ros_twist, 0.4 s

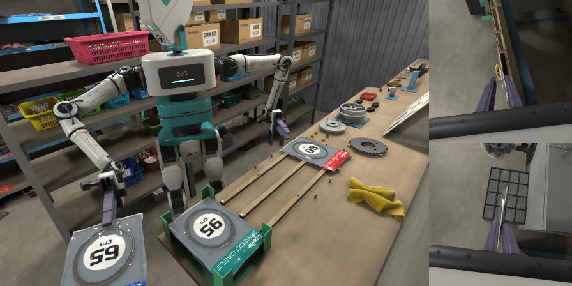R 703 -309 125, 100 7 1, 1 0 -100, 10. L 275 479 32, 99 -8 -8, -8 0 -100, 22. Base. Camera 1199 -107 610, -85 19 -50, 25 97 -7

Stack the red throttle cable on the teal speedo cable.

right_twist: {linear: {x: 0.000, y: 0.000, z: 0.000}, angular: {x: 0.00, y: 0.00, z: 0.00}}
right_gripper: {position: 0.000}
left_twist: {linear: {x: 0.036, y: -0.002, z: -0.012}, angular: {x: 0.00, y: 0.00, z: 0.00}}
left_gripper: {position: 0.022}
cmd_vel: {linear: {x: 0.000, y: 0.000}, angular: {z: 0.000}}
